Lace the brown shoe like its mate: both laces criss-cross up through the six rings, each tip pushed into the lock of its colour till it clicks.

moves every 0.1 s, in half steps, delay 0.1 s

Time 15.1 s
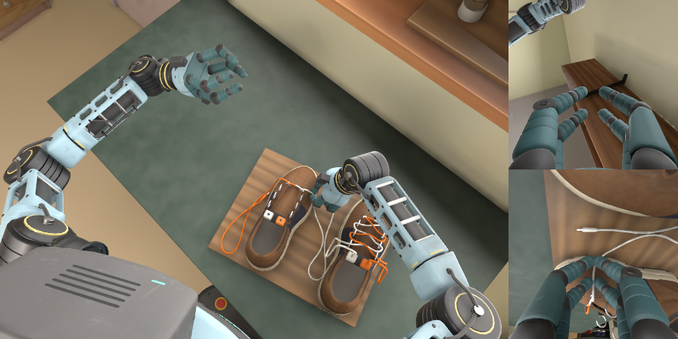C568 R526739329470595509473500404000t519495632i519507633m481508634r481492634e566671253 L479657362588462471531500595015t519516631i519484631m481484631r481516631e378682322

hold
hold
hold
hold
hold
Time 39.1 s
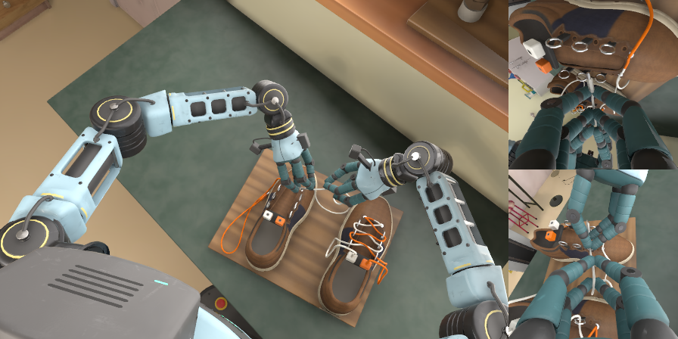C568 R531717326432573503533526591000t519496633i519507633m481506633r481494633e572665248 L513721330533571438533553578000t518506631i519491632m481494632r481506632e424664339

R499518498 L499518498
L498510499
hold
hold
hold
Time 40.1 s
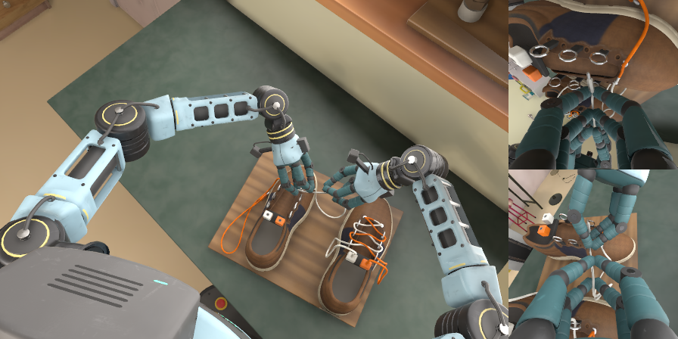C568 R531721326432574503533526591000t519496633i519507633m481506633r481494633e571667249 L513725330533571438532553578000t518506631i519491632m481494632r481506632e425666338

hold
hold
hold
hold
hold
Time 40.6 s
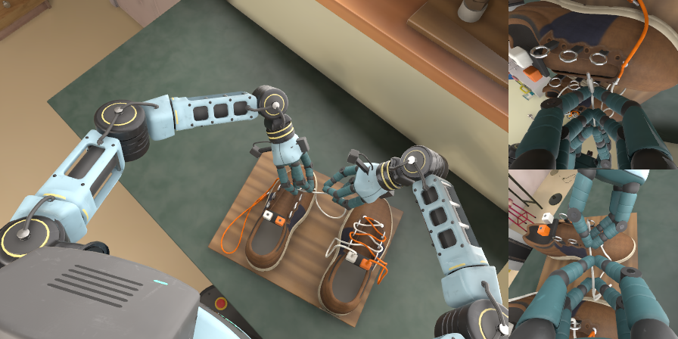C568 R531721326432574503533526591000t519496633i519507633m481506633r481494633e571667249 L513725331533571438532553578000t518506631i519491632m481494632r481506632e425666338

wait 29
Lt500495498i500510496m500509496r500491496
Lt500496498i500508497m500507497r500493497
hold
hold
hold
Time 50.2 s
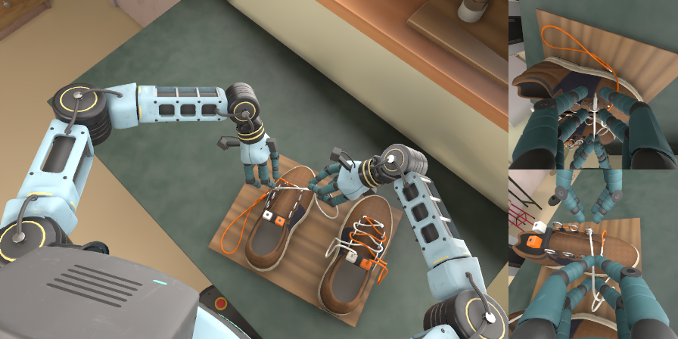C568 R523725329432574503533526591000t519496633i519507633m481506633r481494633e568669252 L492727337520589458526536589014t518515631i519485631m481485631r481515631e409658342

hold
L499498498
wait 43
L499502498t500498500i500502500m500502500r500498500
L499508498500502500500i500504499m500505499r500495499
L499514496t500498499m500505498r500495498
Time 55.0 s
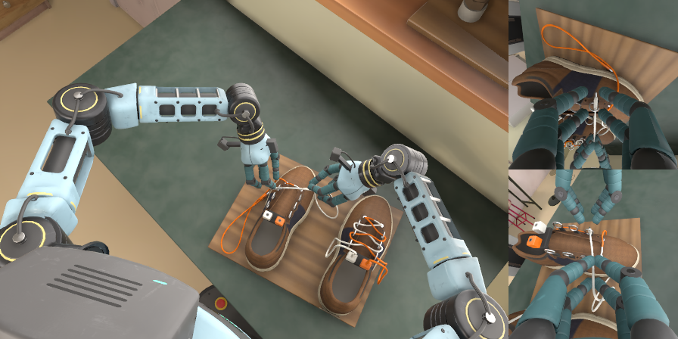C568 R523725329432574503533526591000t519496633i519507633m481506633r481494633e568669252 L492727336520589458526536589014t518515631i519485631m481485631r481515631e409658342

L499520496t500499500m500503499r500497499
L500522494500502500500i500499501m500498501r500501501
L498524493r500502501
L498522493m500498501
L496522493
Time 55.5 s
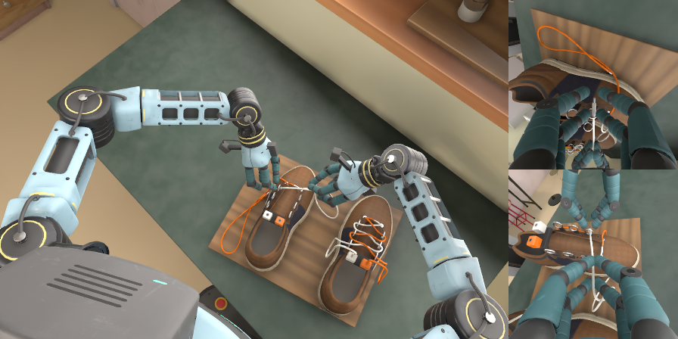C568 R523725329432574503533526591000t519496633i519507633m481506633r481494633e568669252 L492731336519588457527537589010t518513631i519487631m481488631r481512631e410660342

L496518493
L498514493
hold
hold
hold
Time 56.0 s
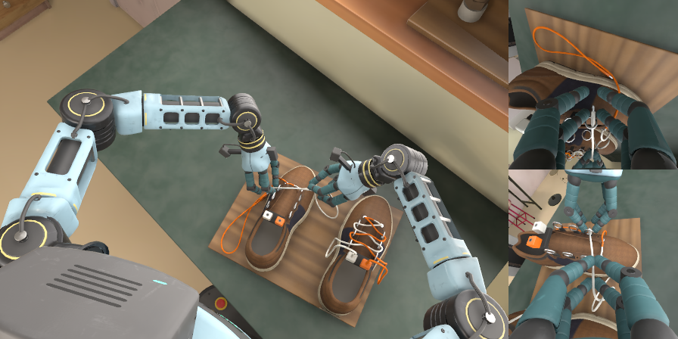C568 R523725329432574503533526591000t519496633i519507633m481506633r481494633e568669252 L492735335519588457528537589010t518513631i519487631m481488631r481513631e410661342

L499500498t500496500i500506500m500505500r500495500
hold
Lt500496500i500506500m500505500r500495500
Lt500496501i500506500m500500499r500500499
Lt500496500m500500499r500500499
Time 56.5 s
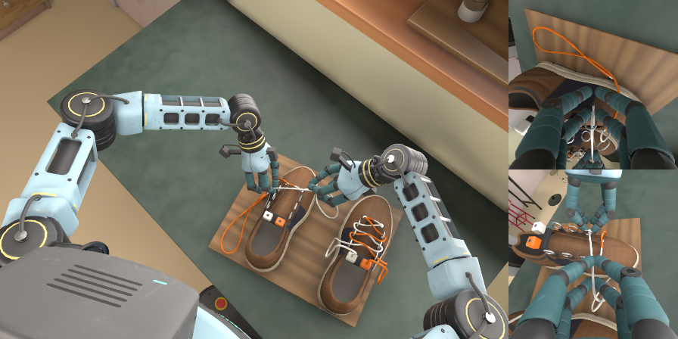C568 R523725329432574503533526591000t519496633i519507633m481506633r481494633e568669252 L492735335519588457528537589001t518509631i519492631m481490632r481510632e410662342

Lt500499500i500502499m500503499r500497499
Lt500498498i500504497m500507498r500493498
hold
Li500505498m500507498r500493498
hold
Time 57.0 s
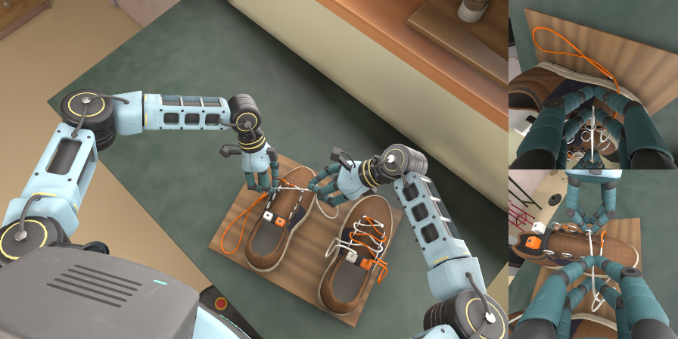C568 R523725329432574503533526591000t519496633i519507633m481506633r481494633e568669252 L492735335519588457528537589000t518507631i519494631m481490631r481509631e410662342

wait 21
Li500503499
hold
Li500503498
hold
hold
hold
hold
hold
hold
Rt500505498i500492497m500494497r500506497
Rt500496499i500500498m500502498r500498498
Rt500487499i500509498m500511499r500489499
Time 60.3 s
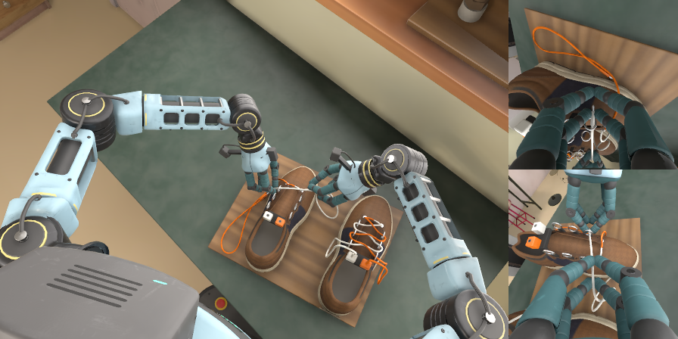C568 R523725329432574503533526591000t519496633i519508633m481506633r481494633e568669252 L492735335519588457528537589000t518508631i519494631m481491632r481509632e410662342

Rt500485499i500512498m500513499r500487499
Rt500489499i500511499
hold
hold
Rt500499500
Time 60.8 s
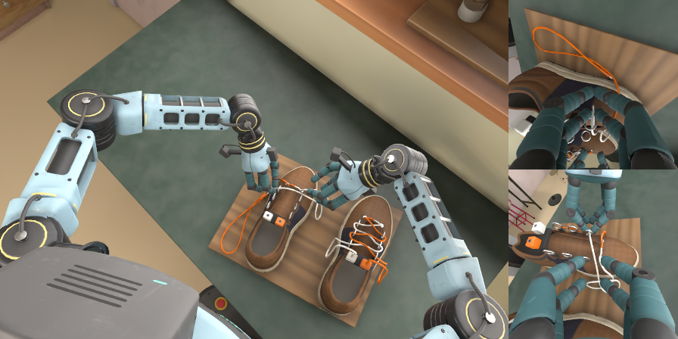C568 R523725329432574503533526591022t519481631i519519631m481519631r481481632e568669252 L492735335519588457528537589000t518508631i519494631m481491632r481509632e410662342

hold
hold
L499498498499502502500
L496496499502504509500
L494492500505506520500
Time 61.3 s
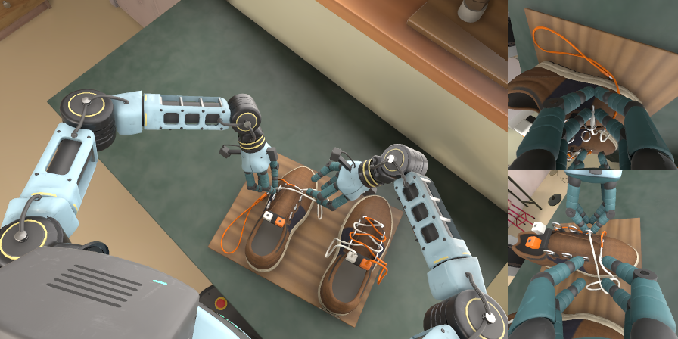C568 R523725329432574503533526591024t519480631i519520631m481519631r481481632e568669252 L492735335519588457528537589000t518508631i519494631m481491632r481509632e410662342

L491486502508510531500
L488482505512512540500
L484478506515514545500
L480480507514514547500
L475478510515514545500
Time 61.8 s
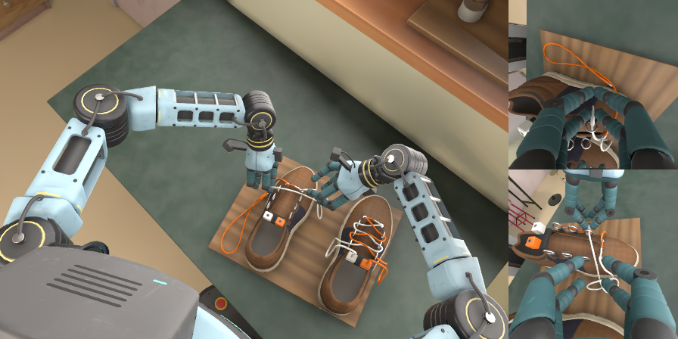C568 R523725329433574503533526591024t519480631i519520631m481519631r481481632e568669252 L489733336498592462526537589000t518508630i519494631m481491632r481509632e419658342

R501496498 L470480511512512540500
R504492501 L468482510510510532500
R512486503 L470484511509510529500
R519478505 L472482511510512534500
R525468507 L479476511513514538500
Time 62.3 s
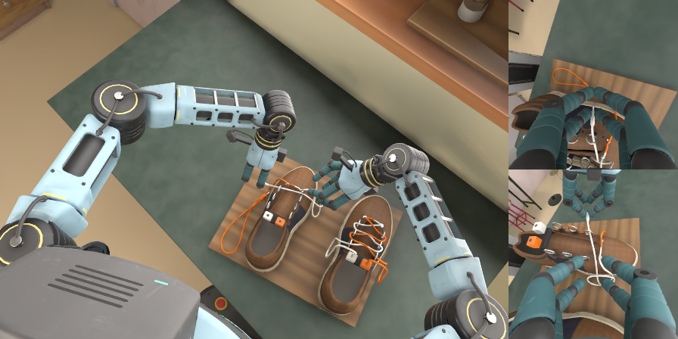C568 R524724329432574503533526591024t519480631i519520631m481519631r481481632e568668252 L484729338471591471523536590000t518508630i519494631m481491632r481509632e428654341

R528454512 L482468512515518539500i500504499
R525434515t500502499i500497499m500496499r500504499 L488456515518524527500
R518412517502502501500t500503499i500495499m500495498r500506498 L492440523519532505500
R508402517503504503500t500502499i500498499m500497499r500503499 L495426528519540484500
R497410512505508505500t500502500i500497499m500497499r500503499 L495416534517546467500e441424522
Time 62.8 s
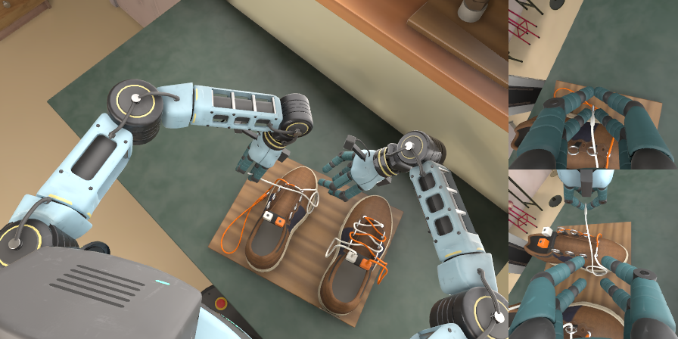C568 R529714332432574504533526591020t519481631i519518631m481517631r481483631e569664253 L480722342450586486529532590000t518508631i519495631m481491632r481509632e436649339

R488426505506512508500 L497410534515550458500e424424521
R484436500508514508500 L499408535516552455500e409432517
R482444497508514510500i500500501m500500501 L502410533516554455500
R483446495510516511500t500501500i500498500m500498500r500502500 L503416530516554455500
R483448495510516511500i500500501m500499500r500501500 L504424526516554455500
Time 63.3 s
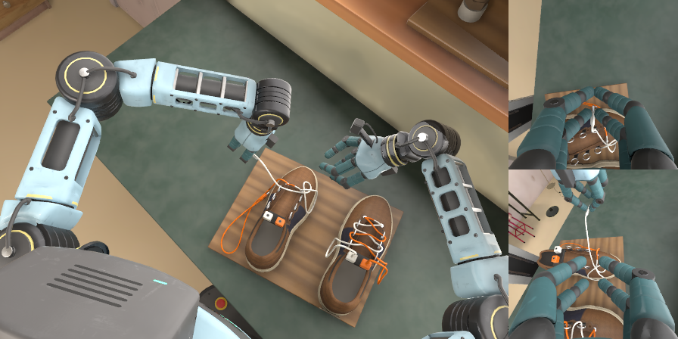C568 R528699333430570512539523589016t519483630i519515630m481515630r481486630e573660250 L481705350474596510563509577000t518508631i519495631m481491632r481509632e420635343

R481450495510516511500t500502500i500498500m500498500r500502500 L501434519515554452500
R481448495510514511500t500500501i500501501m500502501r500497501e515486475 L500442515515554452500
R481448495509514513500e512490476 L501446511515554452500
R480448497509514513500e512488478 L501448511517552453500
R483450495508516510500e510494478 L502448509517552453500
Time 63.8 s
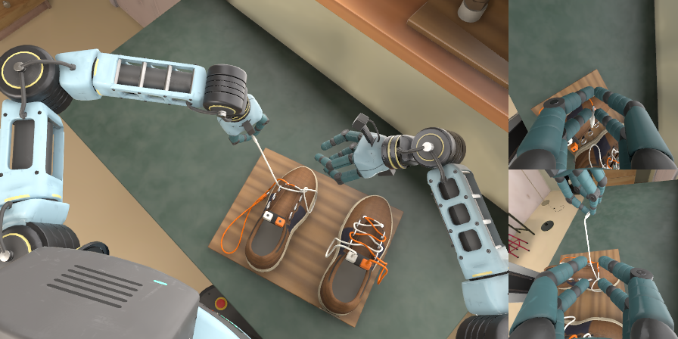C568 R524688333427564524546521586015t519484631i519515631m481515631r481485630e576658244 L483692354512597522585478548000t518508631i519495631m481491632r481509632e399632342

R483448495508516510500e510494478 L502448507517552453500i500503498
R483448495510516511500e510492478 L504446507517554453500
R480448497510516511500e508496479 L505446505515554452500
R480448497510516511500e507494481 L505444505515554452500
R480450497510514511500e507494481 L505444505515552452500
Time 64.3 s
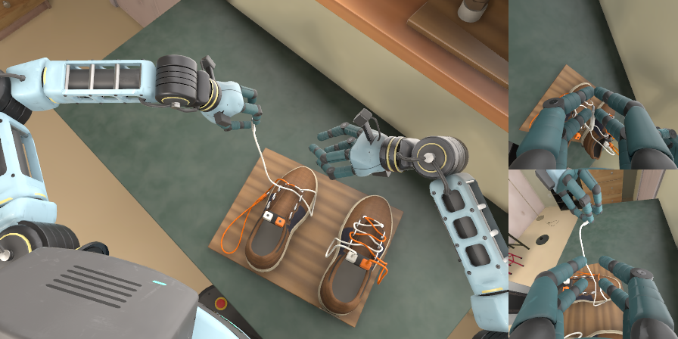C568 R521678333426557536554519582015t519484631i519515631m481515631r481484631e578657239 L484682356550584520584447512000t518508631i519494631m481490632r481509632e380636337

R478450496510514511500 L505444505517552453500
R474454495510514511500 L505440505520550454500
R468456496510516511500 L503438503526548455500
R462460496509516513500 L501436498534544457500
R457464497509516513500 L498434491545540462500
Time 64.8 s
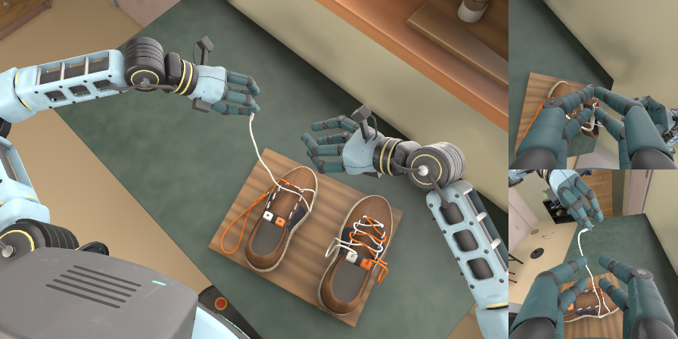C568 R516669333427549547561518577015t519484631i519515631m481515631r481484631e579655235 L486670357578562505561424477000t518508630i519494631m481490632r481509632e370640331

R453466496510514511500 L496434484553536464500
R453466498510514511500 L494432482556534467500
R453466498510516511500 L492434481558532468500
R453466498510516511500 L493434480558530468500
R453466498510516511500 L491438479558530468500
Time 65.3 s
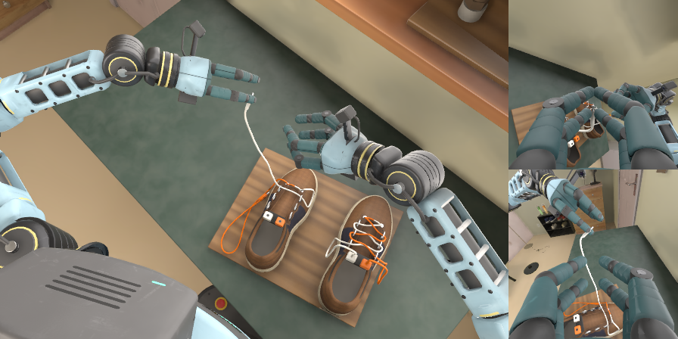C568 R507662334429541557568519571015t519484631i519515631m481515631r481484631e580654235 L486656355592540499531427439000t518508630i519494631m481490632r481509632e364643327

R452466495510514511500 L490444477558530468500
R452466495510514511500 L490448477559532466500
R452466495510514511500 L488454474559532466500
R453466498510516511500 L488458476559532466500
R452466495510514511500 L488460476558530468500e497510497
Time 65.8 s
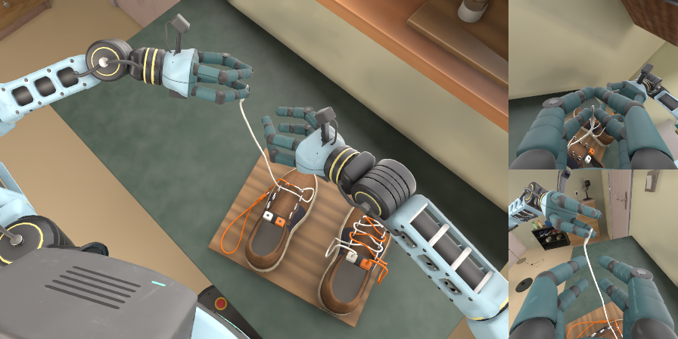C568 R498655334433532567574519564015t519484631i519515631m481515631r481484631e580651236 L484645350598520491501453412000t518508630i519494631m481490632r481509632e361645324

R457468497510514511500 L489464479553528471500e503506503
R466474497508510508500 L491472481543522476500
R476482496507508506500 L493482486529516483500
L496490491
R495496497501502502500
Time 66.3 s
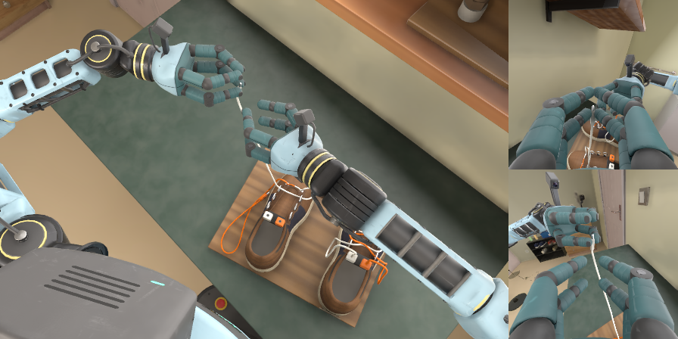C568 R490649334438524574578520559015t519484631i519515631m481516631r481484631e578651241 L482638346597506478479486403000t518508630i519494631m481490632r481509632e361646324

hold
hold
hold
hold
hold
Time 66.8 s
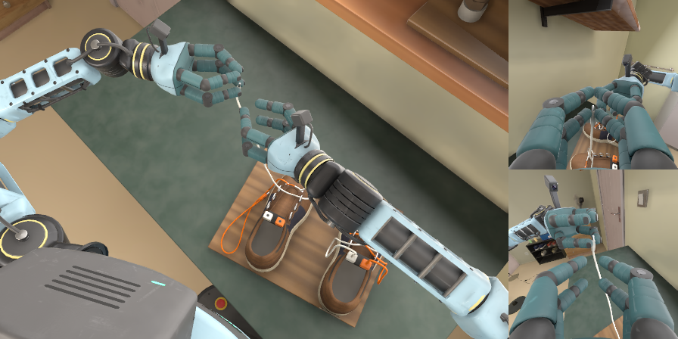C568 R489649334438523575578521558015t519484631i519515631m481516631r481484631e578652242 L482638346597505477477489403000t518508630i519494631m481490632r481509632e361646324

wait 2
R501498496
hold
R501500498
R495502505 Li500504499
R486506515499500498500
R476508527497498497500e483494541
R469510533495498497500e478492550
R469510531
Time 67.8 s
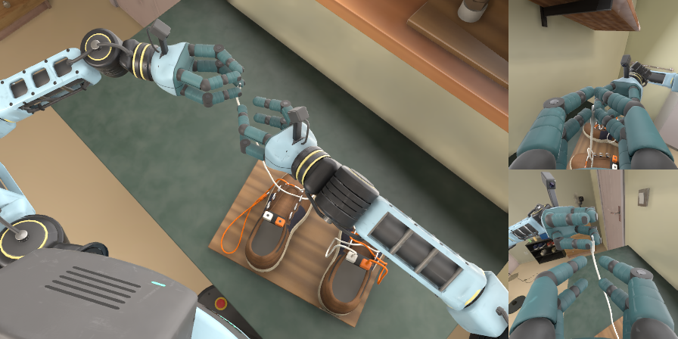C568 R488649337438524575578521559015t519484631i519515631m481516631r481484631e577652245 L482637346597505477477489403000t518508630i519495631m481490632r481509632e361646324

R474508526
R483506518
R489504510
hold
L501498496
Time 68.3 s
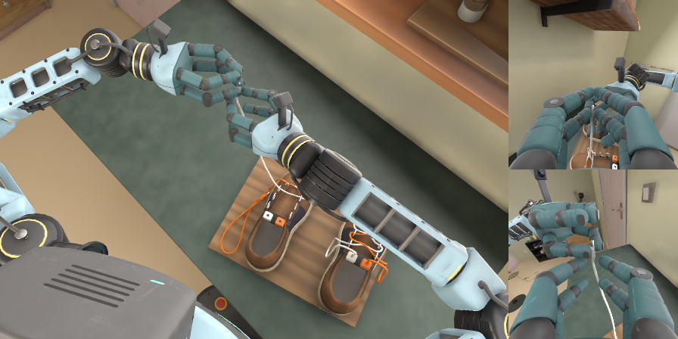C568 R483651342438526574578521559015t519484631i519515631m481516631r481484631e574652252 L481638346597505477477489403000t518508630i519495631m481490632r481509632e361646324

hold
Rt500506500i500495500m500495500r500504500
hold
Rt500506500i500495500m500495500r500504500
Rt500506500i500495500m500495500r500504500
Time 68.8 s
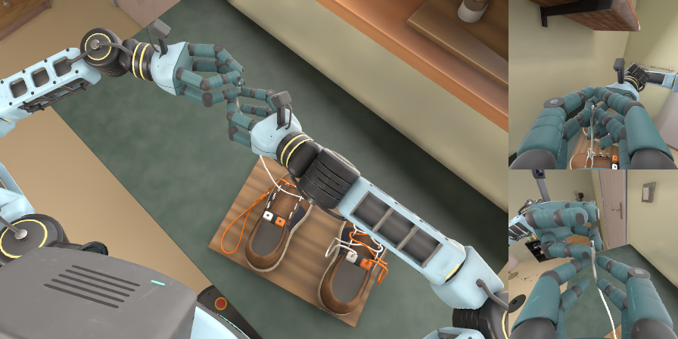C568 R483651343438526574578521559007t519489631i519512631m481512631r481487631e573652252 L481637346597505477477489403000t518508630i519495631m481490632r481509632e361646324

Rt500506500i500495500m500495500r500504500
Rt500501499i500495500m500495500r500504500
Rt500500499i500499499m500495500r500504500
R501500498m500495500r500504500
Rm500494500r500505500
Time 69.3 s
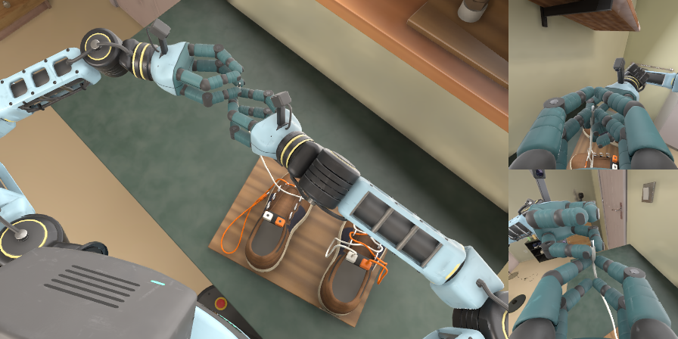C568 R483651343438526574578521559003t519490632i519509632m481506632r481492631e573652252 L482637346597505477477489403000t518508630i519495631m481490632r481509632e361646324

Rr500506500
hold
Rr500508499
Rt500505498i500495498m500491495r500508496
Ri500494498m500490495
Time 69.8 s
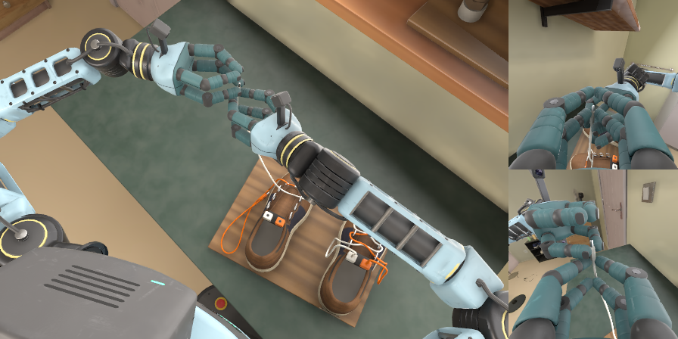C568 R483652343438526574578521559003t519491631i519510631m481505633r481493633e573652252 L482637346597505477477489403000t518508630i519495631m481490632r481509632e361646324

Lt500499500
Rr500508496
Lt500499499i500503498
Lt500498499
hold
Li500503499
hold
Lr500494498
Rt500505498i500494497m500490495r500509496 Lt500501500i500499499m500503498r500497498
Rm500489495r500510496 Lt500505500i500494500m500498499r500502499
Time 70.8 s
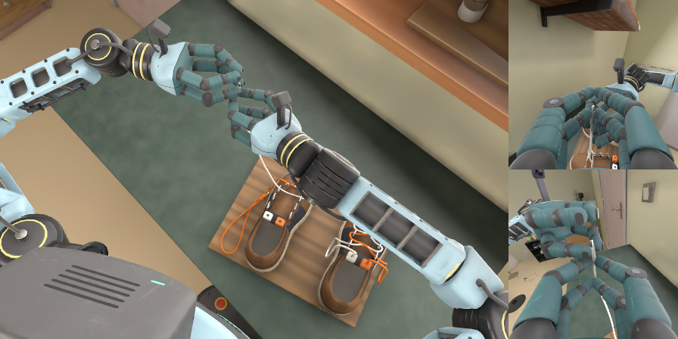C568 R483652343438526574578521559001t519492631i519509631m481504632r481493632e573652252 L482637346597505477477489403000t518508631i519495631m481490632r481509632e361646324

Ri500493497 Lt500506500i500491500m500496499r500505499
Li500492501m500496500
Lm500497500
Rt500505498m500489495 Li500499500
Rr500511495
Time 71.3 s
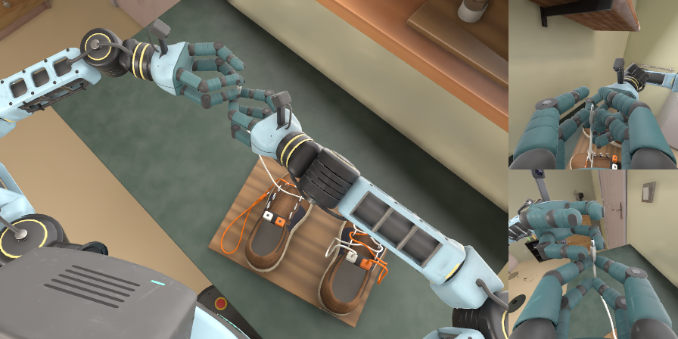C568 R483652343438526574578521559001t519492631i519509631m481504632r481493632e573652252 L482637346597505477477489403012t518514631i519486631m481486631r481514631e361646324

Ri500492497m500488495 L499498498
L492498498
R499498496 L484496500
R499494498t500506498m500488494 L468494504502500501500
R497486497i500491497r500512495 L457498505502500507500t500505500i500495500m500495500r500505500
R496476501 L455512505504500518500
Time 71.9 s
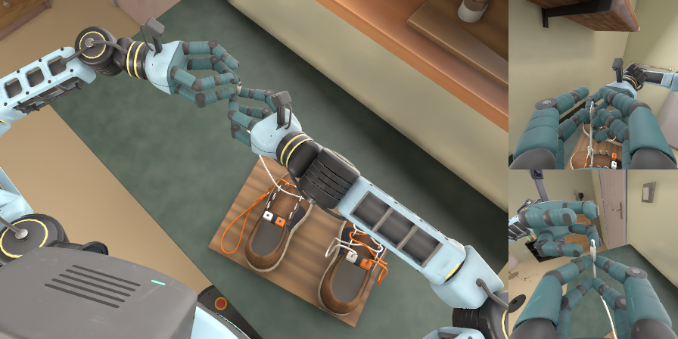C568 R483651343438526574578521559001t519492631i519509631m481504633r481493632e573652252 L478637347597506477478489403012t518514631i519486631m481485631r481514631e360646322

R494468500m500487494 L461528500506500533500m500496500
R493460502i500491496r500512494 L470546496509500546500
R493458502r500513494 L479556494510500554500
R493462502i500490496 L485562494509498558500
R496470501t500507497 L493560494510498554500
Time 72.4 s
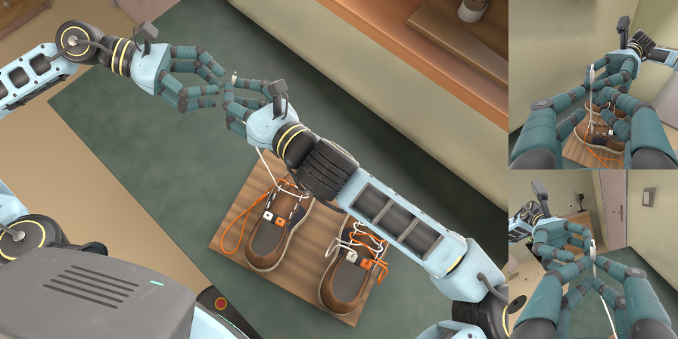C568 R481645344438526574578521559001t519492631i519509631m481504633r481493632e572649254 L471645347592531477480489403021t518519631i519481631m481481631r481519631e357643319

R496480499m500486493 L506552493507498543500
L521544489505498528500
L534536488
L541530486
L536524489501500502500
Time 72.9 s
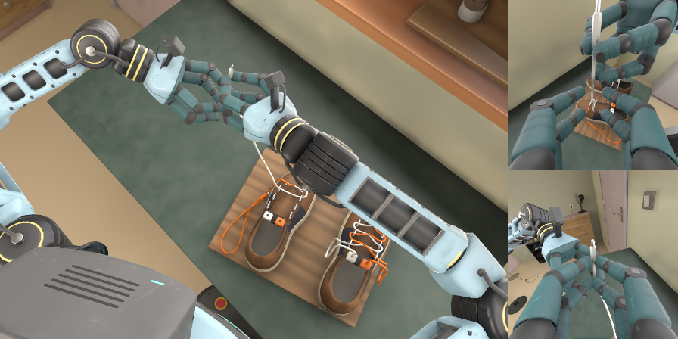C568 R481642344438526574578521559000t519492631i519509631m481504633r481493632e572647256 L474655346583552480484489402022t518519631i519481631m481481631r481519631e361644324

L527516491t500496500i500505500m500505500r500496500
hold
Lt500496500m500506500r500496500
L503500495t500496500i500505500m500506500r500496500
Lt500496500i500505500m500506500r500496500
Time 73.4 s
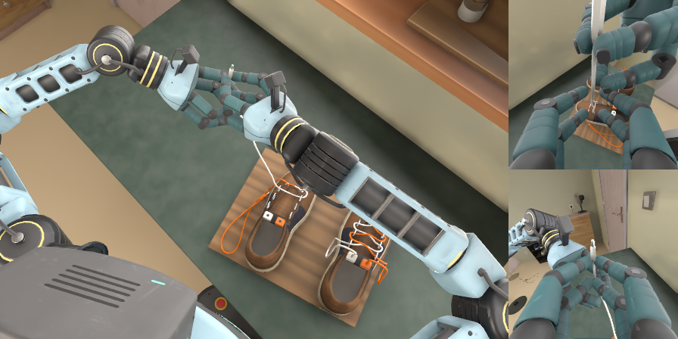C568 R481642344438526574578521559000t519492631i519509631m481504633r481493632e572647256 L478658345583553480484489402013t518515631i519486631m481486631r481515631e364645326

Lt500496500i500505500m500506500r500496500
Lt500496500i500505500m500506500r500496500
Lt500496500i500505500m500506499r500496500
Lt500496500i500505500r500496500
Lt500496500m500502500r500496500
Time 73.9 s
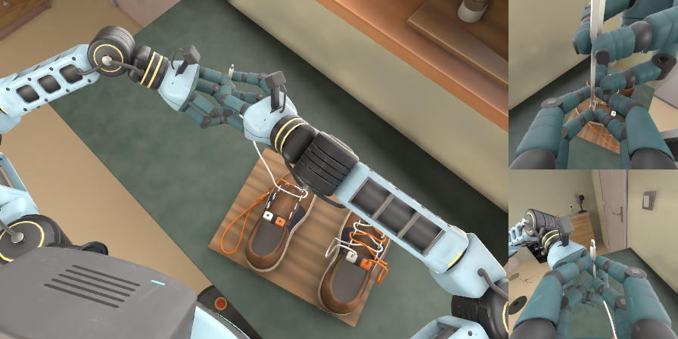C568 R481642344438526574578521559000t519492631i519509631m481504633r481493632e572647256 L478658345583553480484489402000t518509631i519493631m481494631r481510631e364645327

Lt500496500i500505500m500505500r500496500
Lt500495500i500506500r500495500
Lt500495500r500494500
Lt500493499r500493499
Li500506498r500492499
Lt500494497i500511495m500509496r500492496
Lt500494497i500511495m500510496r500492496
Lt500499498i500503497m500501498r500497498
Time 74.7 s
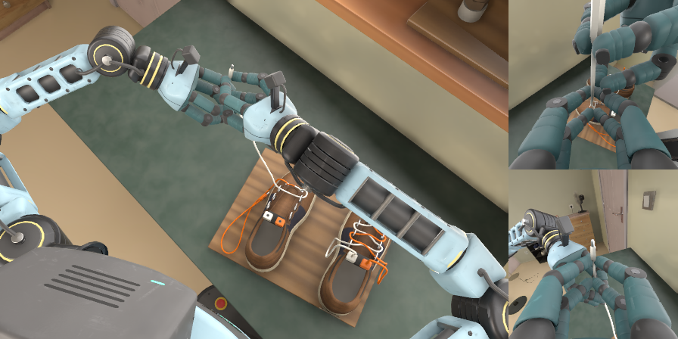C568 R481642344438526574578521559000t519492631i519509631m481504633r481493632e572647256 L478658345583553480484489402000t518505632i519494633m481495633r481507633e364645327

Li500501498r500498499
Lt500499499
Lt500497499i500504498m500504498r500495498
Li500506497m500505497r500494497
Lm500505498
Li500505498r500495498
Lt500497498i500505498
hold
R502502499496500501500 L501502496498500501500m500505498r500495498
R502508499489500501500 L501506496495498505500i500506497m500506497r500494497
R505518503478500506500 L502514494489494510500
R511528507464502511500 L502524492484490514500
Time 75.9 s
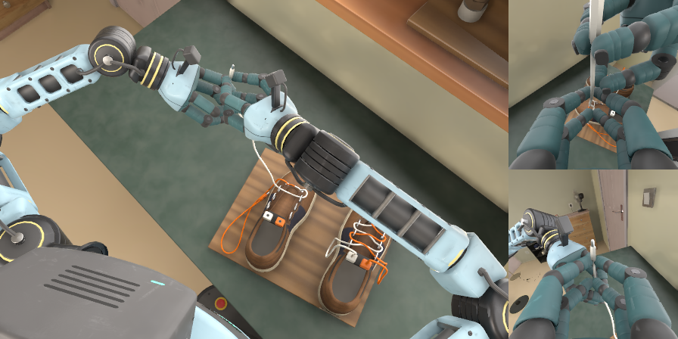C568 R481642344438528573578523558000t519492631i519509631m481504633r481493632e572647256 L478659345582554480484487402000t518506631i519494632m481494632r481506632e364645327

R515542512450502516500 L503534488476484521500
R518552517437502519500 L504542486471482525500t500494499i500510498m500510498
R520560520430502521500 L504548485468480529500r500494498
R520564518426502522500 L504550485466480528500i500510497m500510497
R520568518424502521500 L504550485465478530500r500492497
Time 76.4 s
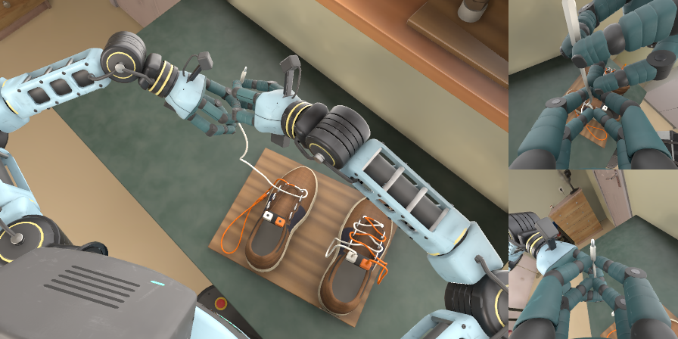C568 R484652348434546560574552542000t519492631i519509631m481504633r481493632e570647259 L479667343575562478498468405000t518506632i519494633m481495633r481507632e366646329

R519570515424502523500 L506550485465478530500t500493498i500510496e522502518
R519574513424502523500 L506548485465478530500e526502519
R518578511424502523500 L508548486465478530500e528504520
R518582509424504521500 L508548486465480530500e530506520
R519584507424506521500 L507550487468484529500t500494497e530508520
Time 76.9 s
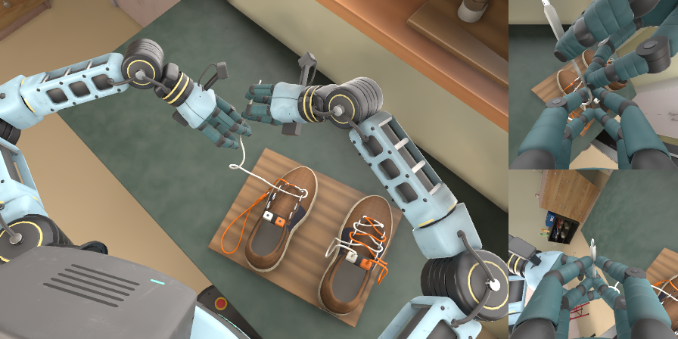C568 R488668351426559532563577506000t519492631i519509631m481504633r481493632e564651265 L480677340565570472521448417000t518505633i519494633m481496632r481508632e371647332

R521586499423516519500 L507552489475492524500e534508521
R523584492422528515500 L506552491485504519500
R527582482421542510500 L506552493497520510500
R532580473418554503500 L505554495508536502500
R532578465416564498500 L505558497517548498500
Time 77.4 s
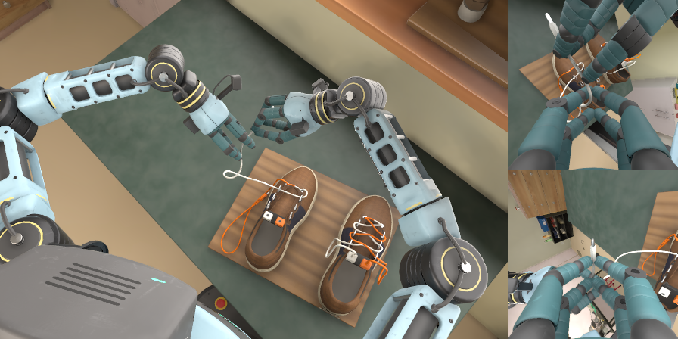C568 R492685350421560512550574454000t519492631i519509631m481504633r481493632e558656270 L481688339555575463528441424000t518505632i519494633m481496632r481508632e377649336

R532574459414570496500 L504558499522554495500
R526572455413574494500 L506558502524558494500
R522566450413574494500e527482476 L506558502525558492500
R516560448413574494500e521480483 L508558502523560492500
R512554447413574494500 L508558502523558492500
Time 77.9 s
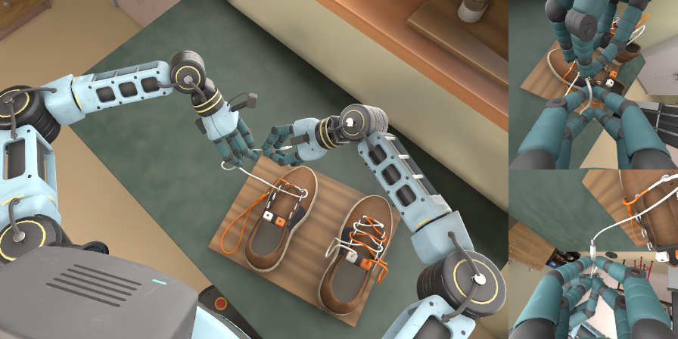C568 R498700342428569510514529405000t519492631i519509631m481504633r481493632e563656265 L481700339542579455494453412000t518505632i519494633m481496632r481508632e385653339

R507550450413574494500 L508556500523558492500
R500546452413572494500 L508556500525558490500
R499542456419568495500 L508554500523554492500
R498540462429558496500 L511552499520548493500
R500538469445546496500 L511550497516536496500
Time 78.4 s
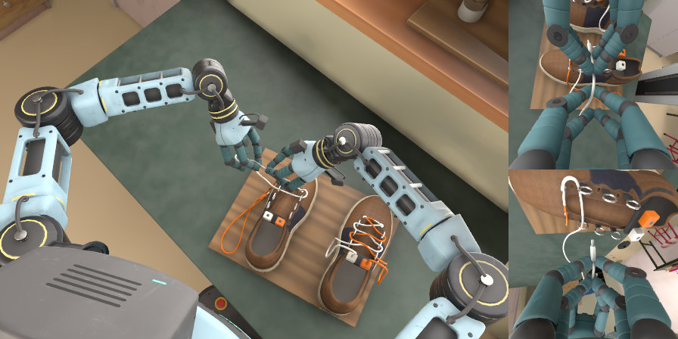C568 R498710333434575502466472410000t519492631i519509631m481504633r481493632e566653263 L483712340529584454457468416000t518505632i519494633m481496632r481508632e394657341

R502540478464530497500 L511548497511524497500
R506538485478518498500 L510542494507514498500
R507534489 L508536494
R506528491 L505528495
R504520493 L503520495
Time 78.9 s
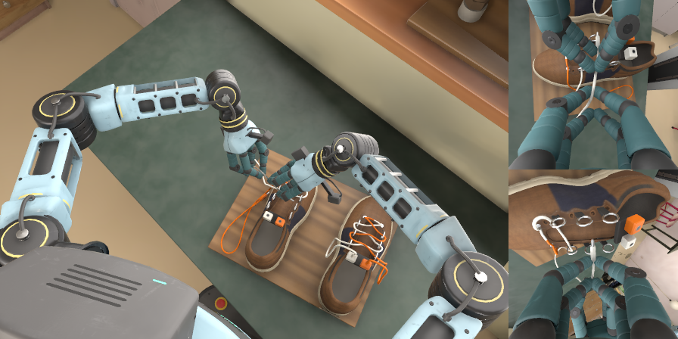C568 R499718329434575497451455426000t519492631i519509631m481504633r481493632e565654263 L485721340524586455444474421000t518505632i519494633m481496632r481508632e399661341

R503512497 L503512497
R501506496
hold
hold
hold
R499504498 L499504498
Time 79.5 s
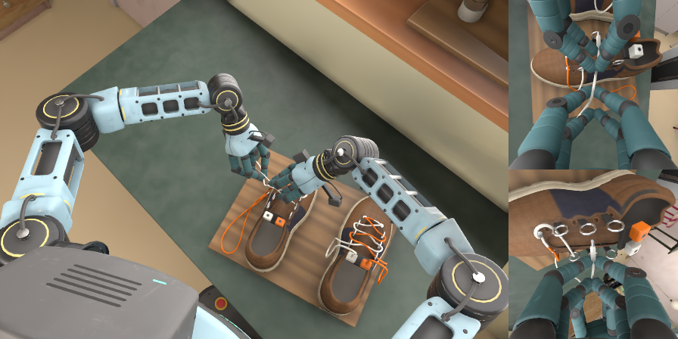C568 R500720329434575497451454426000t519492631i519509631m481504633r481493632e565656263 L485723339524586455444474421000t518505632i519494633m481496632r481508632e400662341

R499508498 L499508498
R499514498 L499514498
R499516498 L499518498
R499514498 L499514496
R501510496 L502510494
